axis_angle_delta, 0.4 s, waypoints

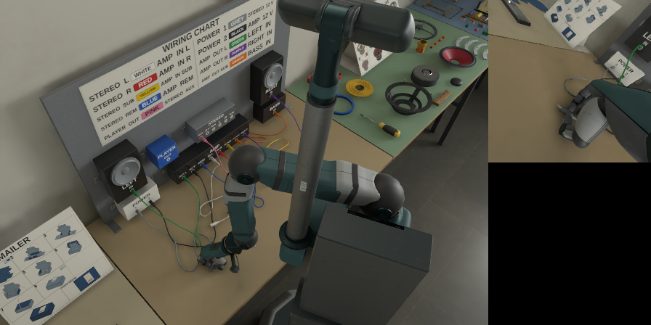R -67 440 -5, -13 -1 -99, -7 100 0, 1, tips 18 34 106, 18 57 107, 7 43 70. Base. Camera -611 102 1326, 60 23 -77, 36 -93 0

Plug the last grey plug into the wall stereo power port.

position: -0.1 0.1 -0.1; rotation: 0.03 0.62 -0.78 13.2; gripper: 0.0; thumb: 0.0 0.2 -0.1; index: 0.0 -0.2 -0.1; middle: 0.0 0.0 -0.1
base: 0.0 0.0 0.0
